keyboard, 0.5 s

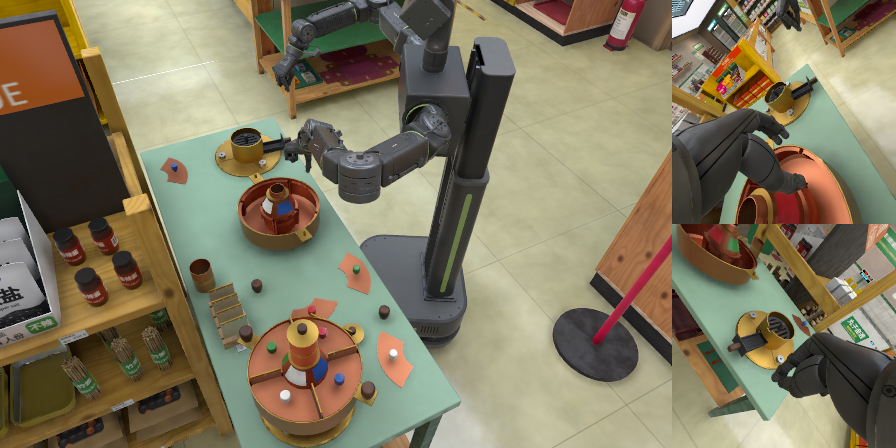R -163 996 1567, 0 100 1, -73 1 -69, 0, tips 8 40 102, 18 39 104, 5 37 57, -9 35 51, -18 33 46. L -95 997 1162, 0 100 1, 66 1 -75, 51, tips 12 -7 104, 20 -71 105, 5 -71 105, -8 -33 56, -18 -33 50. Base. Camera 1170, 1 74 68, 100 -1 0

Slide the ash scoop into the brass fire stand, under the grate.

R> a1 f1 w3 L> a1 w3 x1 B -7 12 -0.9
